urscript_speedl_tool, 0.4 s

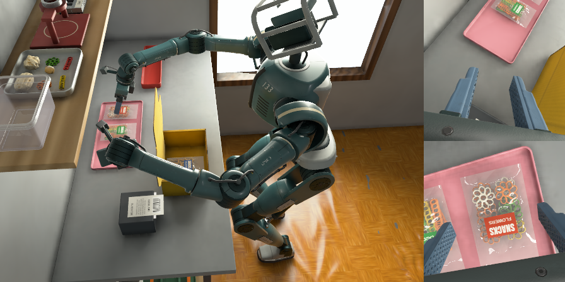R -386 1047 1157, -35 94 -2, -4 0 100, 97. L -287 871 731, -28 75 60, 91 0 42, 38. Base. Camera 1117, 0 74 67, 100 0 0

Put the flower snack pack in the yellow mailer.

speedl(in_tool([-0.029, -0.002, 0.097, 0.00, 0.00, 0.00]), a=5) # right
rq_move(31) # right
speedl(in_tool([0.000, 0.000, 0.000, 0.00, 0.00, 0.00]), a=5) # left
rq_move(166) # left
set_base([0.000, 0.000, 0.000])
